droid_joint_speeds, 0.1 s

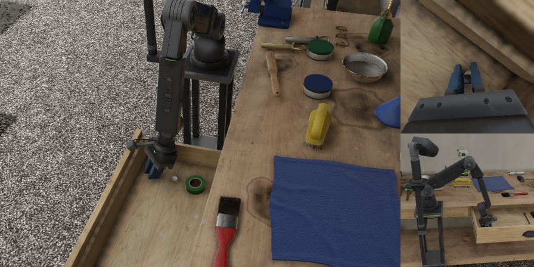R joints 4 53 108 87 -17 131, 414 -84 27, 31 -31 -90, -71 -71 0, 16. Camera 1212 266 1009, -70 -17 -69, -24 97 0

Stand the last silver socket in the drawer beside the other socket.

[-0.01, 0.04, -0.02, -0.07, 0.00, 0.08, 1.00]
